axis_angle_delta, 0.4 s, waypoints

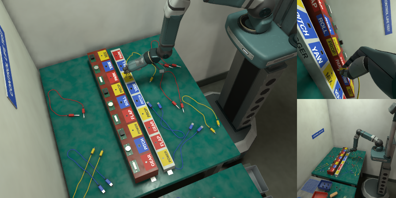R 628 -166 93, 38 -44 -81, 92 18 34, 2, tips 15 33 125, 16 55 126, 6 45 65. Base. Camera 879 729 1226, -21 -51 -83, -92 38 0

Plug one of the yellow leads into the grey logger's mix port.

position: 0.4 -0.4 -1.9; rotation: -0.83 0.26 0.50 10.4; gripper: 0.0; thumb: 0.1 0.9 -0.2; index: 0.1 -0.9 -0.3; middle: 0.0 -0.1 0.1
base: 0.0 0.0 0.0
